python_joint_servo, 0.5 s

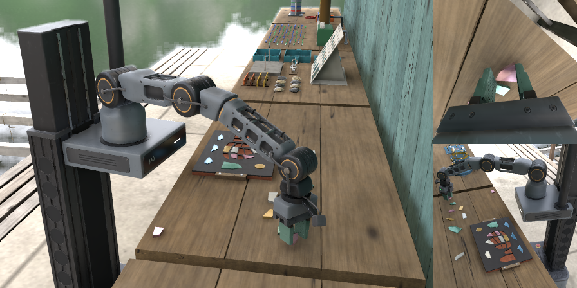R joints 18 78 36 0 66 16, 663 -199 854, 0 0 -100, -57 -82 0, 36. Torso joints 554. Base. Camera 884 -1187 1506, -36 85 -38, 92 39 -2
arm.servo_j([0.318, 1.364, 0.628, -0.001, 1.151, 0.283])
arm.gripper.move(0.036)
torso.move(0.554)
base.move(0.000, 0.000, 0.000)

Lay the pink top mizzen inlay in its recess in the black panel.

arm.servo_j([0.183, 0.985, 1.311, -0.002, 0.850, 0.232])
arm.gripper.move(0.030)
